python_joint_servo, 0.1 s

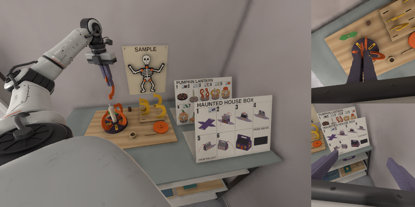R joints 79 105 -16 112 -47 88 7, 311 -353 512, 69 46 -57, 48 -87 -12, 128. L joints 76 94 -46 81 -95 116 23, 309 643 284, 6 4 -100, 60 -80 1, 4. Torso joints 403. Base. Head 47 36. Camera 129 65 538, 55 60 -58, 74 -68 0
right.servo_j([1.379, 1.829, -0.286, 1.961, -0.825, 1.539, 0.115])
right.gripper.move(0.128)
left.servo_j([1.326, 1.644, -0.797, 1.415, -1.666, 2.028, 0.396])
left.gripper.move(0.004)
torso.move(0.403)
base.move(0.000, 0.000, 0.000)
head.move(0.827, 0.624)

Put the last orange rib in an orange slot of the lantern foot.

right.servo_j([1.374, 1.824, -0.275, 1.957, -0.827, 1.545, 0.119])
left.servo_j([1.074, 1.721, -0.596, 1.441, -1.603, 2.001, 0.501])
left.gripper.move(0.000)
torso.move(0.402)
